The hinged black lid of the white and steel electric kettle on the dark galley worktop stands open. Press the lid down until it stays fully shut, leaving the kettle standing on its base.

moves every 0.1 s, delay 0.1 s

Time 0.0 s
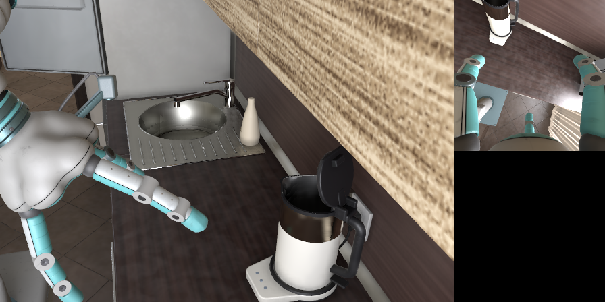C531 R468593349557581513514506401185t500394679i591553679m409553679e347567403

hold
Rt500509504i496498502m504498502
Rt500545512i479490509m520488509
Rt500585508i454477512m544474513
Rt500612487i441471509m557466509
Rt500597470i446473503m552469503
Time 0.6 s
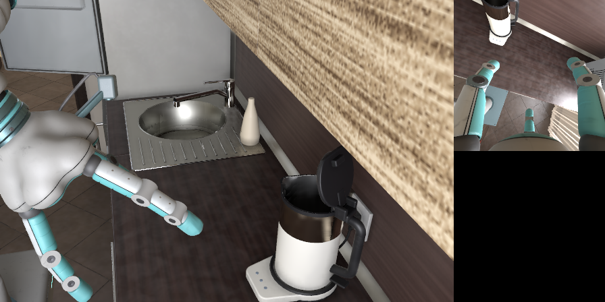C531 R468593349557581513514506401139t500436691i574544687m425543687e347567403

Rt500557473
Rt500522486i484492498m515491498
Rt500507495
Rt500506495
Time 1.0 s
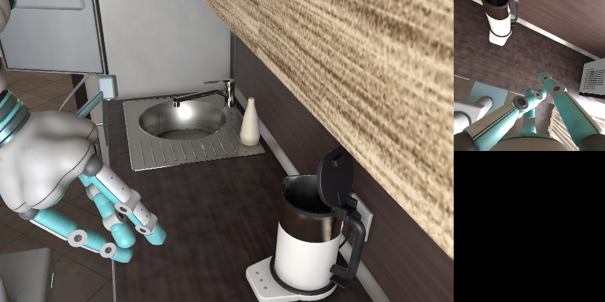C531 R468593349557581513514506401039t500530663i522519690m475513690e347567403

R503501502499497499500
R509504506496493498500
R517508512493487496500
R523511517490481494500
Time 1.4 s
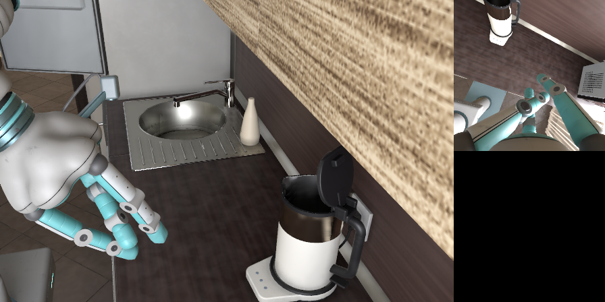C531 R469593350558581513519503402040t500536659i521518689m477513690e347567402

R529514521487477492500
R534516525485474491500
R537517527484472490500
R537517527483471490500
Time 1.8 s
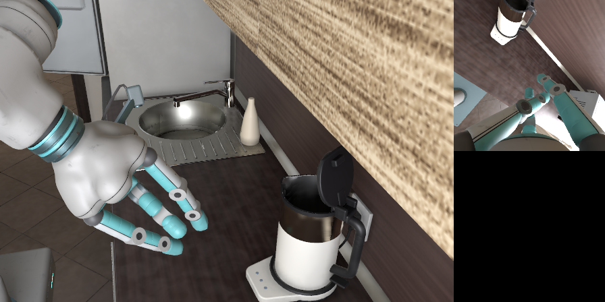C531 R484600361561577519553479418040t500536658i521518689m476513690e350566397

R538518527483471490500
R538518527483471489500
R538518527483471489500
R538517527482472489500
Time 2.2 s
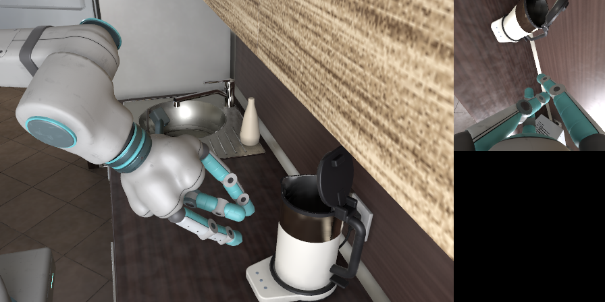C531 R499607372561575526575455451040t500536658i521518689m476513690e357565394

R538517527482472488500
R538517527482472488500
R536516525483474489500
R532514523485477490500
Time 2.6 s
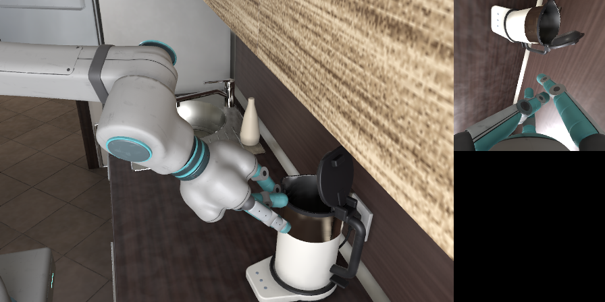C531 R516615384561573532577436500040t500536658i521518689m476513690e370565391

R525511518488482492500
R518507512491488494500
R511504507495493496500
R504502503
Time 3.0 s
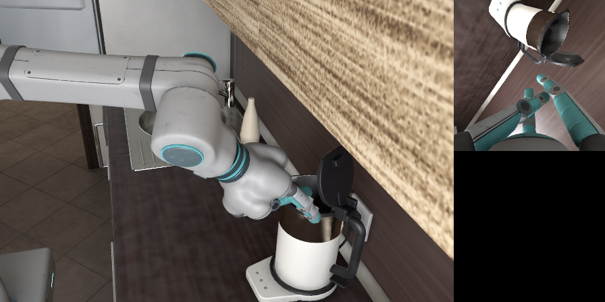C531 R527620392560573534564431534040t500536658i521518689m476513690e381566390

hold
hold
R501499500500500499500
R508496505502500497500
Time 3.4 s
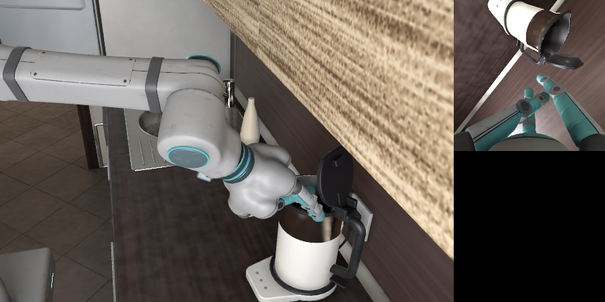C531 R528620393560572535562431536040t500536658i521518689m476513690e382566390

R516494511504500494500
R525493519505501491500
R532493526507501488500
R534496529507500488500
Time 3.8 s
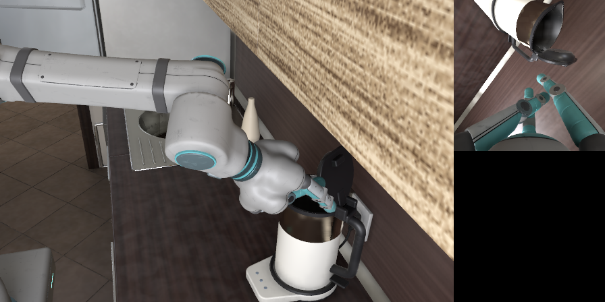C531 R537617399567563538555422531040t500536658i521518689m476513690e386567390

R532500529506500490500
R525503529505500492500
R516506528503501494500
R504506528
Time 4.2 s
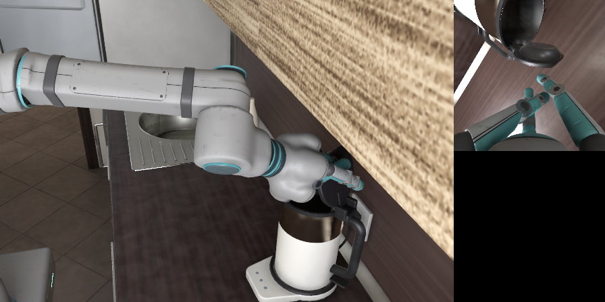C531 R549617410574552543545414525040t500536658i521518689m476513690e392569391

R494507526500500500500
R486507523498500503500
R480508520497500505500
R479510518497500507500
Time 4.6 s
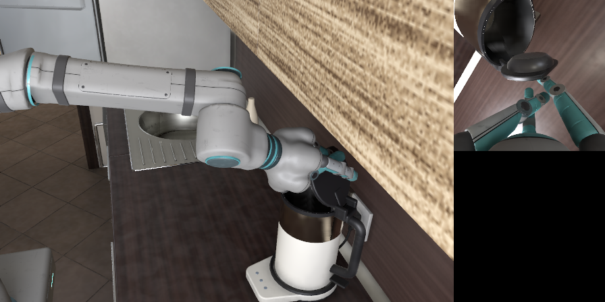C531 R547621421575552542545414525040t500536658i520518689m476513690e390569393

R481514517496500508500
R484517515495499508500
R487518512495499508500
R489516510496500507500
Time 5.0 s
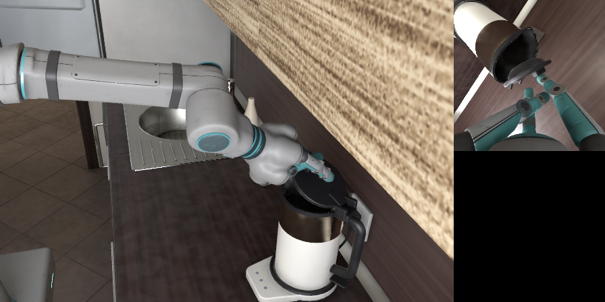C531 R539627429569562539554421530040t500536658i520518689m476513690e386568395

R491513508497500506500
R495511504498500504500
R498511502
R499511500
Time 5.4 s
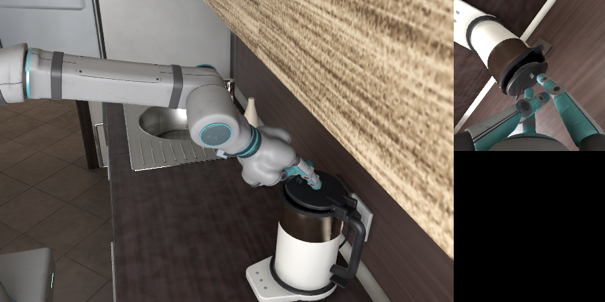C531 R535633432563569536560428534040t500536658i521518689m476513690e386568396

R499511499i500498500
R498513499
R497515498i500493500
R497517498i499492500
